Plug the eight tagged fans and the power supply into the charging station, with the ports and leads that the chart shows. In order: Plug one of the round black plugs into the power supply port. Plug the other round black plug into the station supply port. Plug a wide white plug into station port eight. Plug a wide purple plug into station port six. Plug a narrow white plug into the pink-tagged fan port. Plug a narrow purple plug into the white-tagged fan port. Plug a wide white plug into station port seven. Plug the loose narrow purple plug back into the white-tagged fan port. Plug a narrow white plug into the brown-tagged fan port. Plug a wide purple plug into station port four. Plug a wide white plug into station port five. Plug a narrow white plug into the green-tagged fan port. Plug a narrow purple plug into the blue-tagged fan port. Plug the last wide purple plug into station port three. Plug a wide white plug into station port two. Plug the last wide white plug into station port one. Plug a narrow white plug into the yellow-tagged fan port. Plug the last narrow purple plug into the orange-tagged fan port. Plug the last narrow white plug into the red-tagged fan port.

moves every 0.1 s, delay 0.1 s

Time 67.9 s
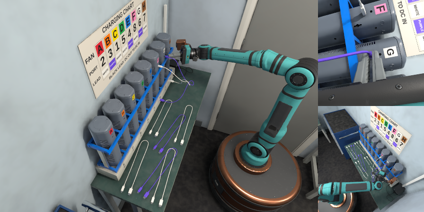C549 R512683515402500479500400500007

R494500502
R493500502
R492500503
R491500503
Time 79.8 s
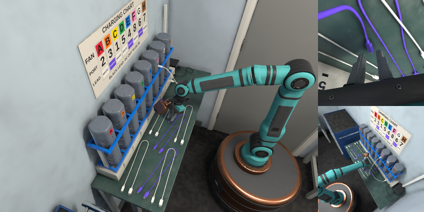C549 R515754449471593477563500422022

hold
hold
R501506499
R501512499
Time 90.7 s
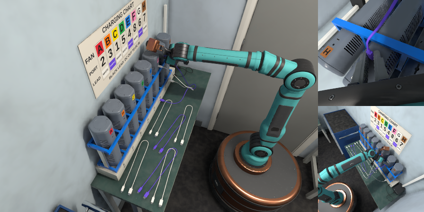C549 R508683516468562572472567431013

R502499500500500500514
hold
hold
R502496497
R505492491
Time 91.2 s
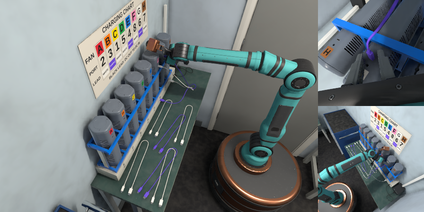C549 R508683516468562572473567431027

R510485482499500501500
R515477470498498501500
R519472458497495502500
R523472445494489503500
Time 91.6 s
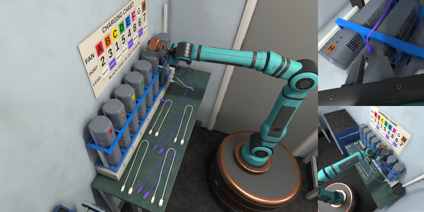C549 R512676506466563570473565429027

R525475435491483504500
R525480429488478505500
R521487426486475505500
R513498426485473505500
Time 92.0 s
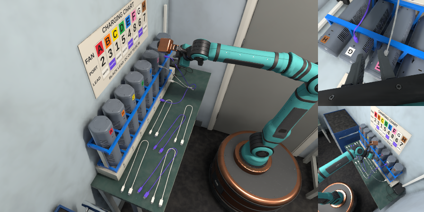C549 R519670486450567555485557419027

R504509426484471505500
R495520428484471504500
R489528430484471503500
R483535433485471502500
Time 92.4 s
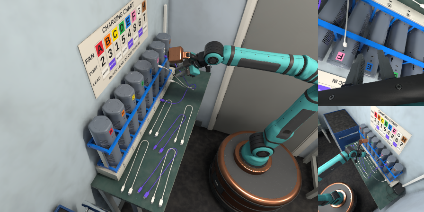C549 R520673460433571523512541410027

R479541438485471501500
R477546445485471500500
R477552454485470500500
R478556465485470499500
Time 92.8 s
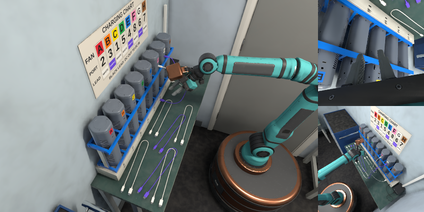C549 R512691436432571482547524415027

R479560476485470499500
R480565487486471498500
R480569495487471498500
R481572501488472497500
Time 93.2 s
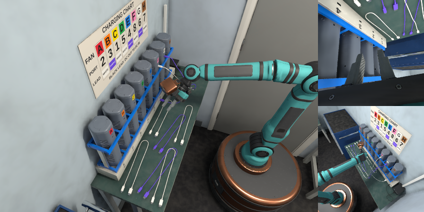C549 R505713430446567449575511435027

R482572504489474497500
R484570503490477497500
R487566499492482497500
R491557495495488498500
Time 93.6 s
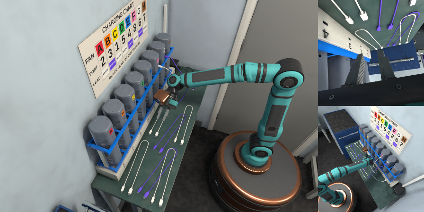C549 R498738430466560428591501458027

R494545492
R497531492
R499520494
R500510497
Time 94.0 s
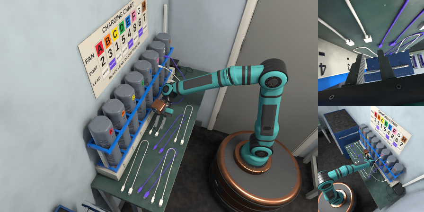C549 R496751428470559425593500463027

hold
hold
hold
R498505497
R496511494499499500500
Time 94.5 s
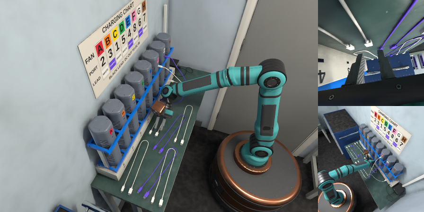C549 R496753428470559425593500463027

R495515491
R496514491
R498510493
R499506495
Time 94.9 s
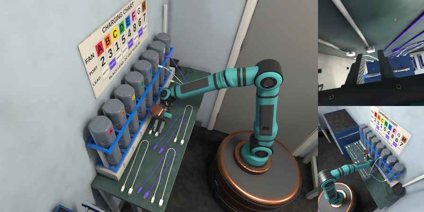C549 R494758424471559425593499464027

R500503498
hold
hold
R501499500500500500496
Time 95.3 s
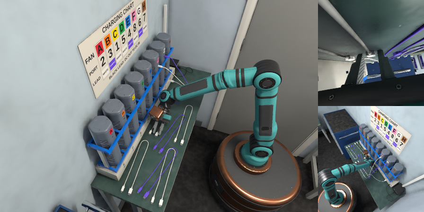C549 R494760424471559425593499463027

hold
hold
hold
R501499500500500500478
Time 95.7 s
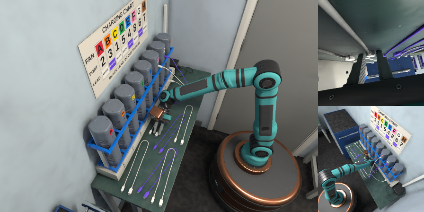C549 R494760424471559425593499463023

hold
hold
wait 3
R503490499500501500500
R506482498500503500500
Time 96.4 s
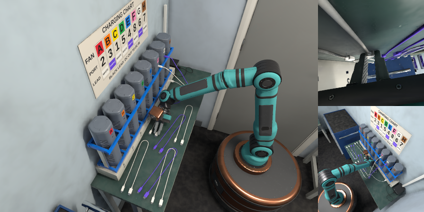C549 R494759424471559425593499463015

R517475495501509500500
R529475494501516500500
R542481500502524500500
R549488510501529500500
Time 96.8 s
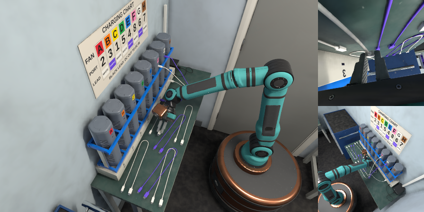C549 R502752422459560431586499448015

R553495522501531500500
R554498532501532500500
R554500542501532500500
R553500549501532500500
